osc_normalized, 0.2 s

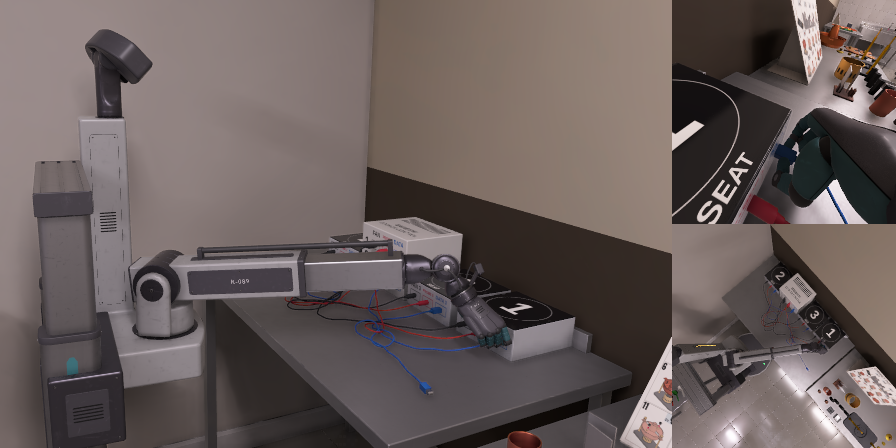R 778 -393 30, 40 14 -90, 15 -99 -9, 0, tips 16 35 104, 19 60 103, 7 32 70, -8 28 64, -17 31 56. Base. Camera -188 -1574 683, 40 89 -24, 92 -40 3

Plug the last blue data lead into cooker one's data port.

[-0.030, -0.009, 0.003, 0.000, 0.000, 0.000, 1.00, -0.012, -0.060, 0.054, -0.016, 0.059, 0.056, 0.000, 0.000, 0.000, 0.000, 0.000, 0.000, 0.000, 0.000, 0.000, 0.000, 0.000, 0.000]
